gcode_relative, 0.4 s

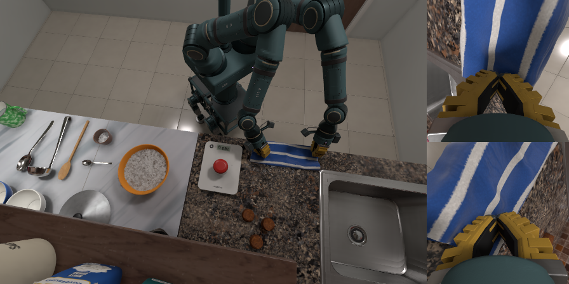R 585 -209 23, 65 9 -75, 75 10 66, 0. L 718 -21 22, 39 -37 -84, -60 60 -54, 0. Camera 667 -504 840, -29 17 -94, 58 81 -3

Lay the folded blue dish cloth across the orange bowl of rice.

T1 G91 G1 X5.8 Y-4.6 Z-0.7 A0.0 B0.0 C0.0 S0.3
T2 G91 G1 X7.7 Y-7.3 Z2.0
